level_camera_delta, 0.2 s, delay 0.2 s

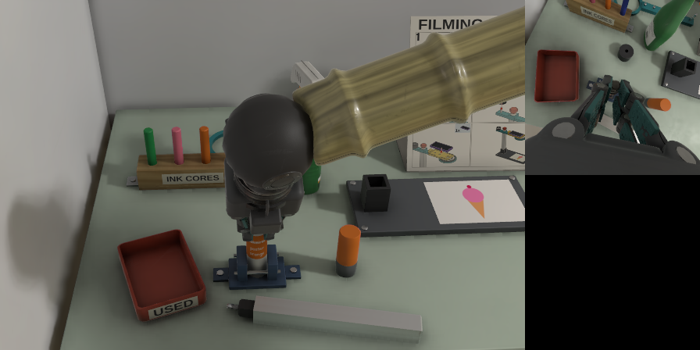R -5 540 595, -5 86 50, 100 0 10, 13. Camera 663, 0 62 78, 100 0 0

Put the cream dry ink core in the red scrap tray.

R500446500500500500497
